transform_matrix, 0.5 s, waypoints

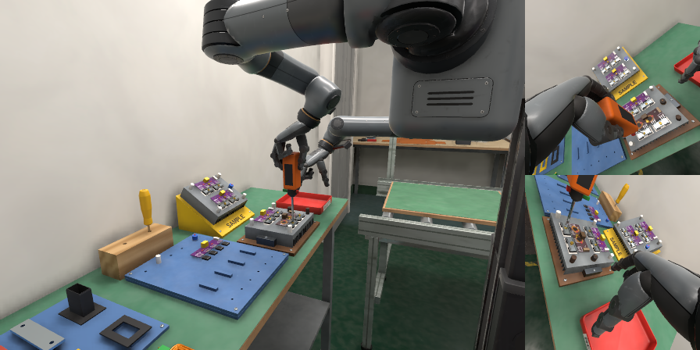R 457 -347 108, 0 1 -100, 72 70 1, 71, tips 17 -13 122, 29 105 124, 6 44 75, -13 40 67. L 430 -125 227, -3 -2 -100, -100 -9 3, 35, tips 15 -21 123, 26 -71 124, 6 -73 124, -14 -43 57. Base. Camera 38 665 414, 51 -82 -24, -85 -52 -2
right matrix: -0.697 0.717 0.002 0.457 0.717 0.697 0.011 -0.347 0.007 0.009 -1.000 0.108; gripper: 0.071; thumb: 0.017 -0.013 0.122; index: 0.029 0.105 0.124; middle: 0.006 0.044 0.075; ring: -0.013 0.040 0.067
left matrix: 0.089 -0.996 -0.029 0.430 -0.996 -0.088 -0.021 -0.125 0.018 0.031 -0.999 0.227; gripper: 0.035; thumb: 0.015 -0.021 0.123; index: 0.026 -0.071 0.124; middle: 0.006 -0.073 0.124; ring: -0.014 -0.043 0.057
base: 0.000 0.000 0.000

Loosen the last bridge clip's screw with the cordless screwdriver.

right matrix: -0.697 0.717 0.003 0.457 0.717 0.697 0.011 -0.346 0.006 0.010 -1.000 0.108; thumb: 0.017 -0.012 0.122; middle: 0.006 0.043 0.075; ring: -0.013 0.040 0.068
left matrix: 0.089 -0.996 -0.031 0.429 -0.996 -0.088 -0.019 -0.124 0.016 0.032 -0.999 0.217; gripper: 0.021; thumb: 0.023 -0.072 0.099; index: 0.024 -0.043 0.115; middle: 0.006 -0.046 0.113; ring: -0.013 -0.043 0.057
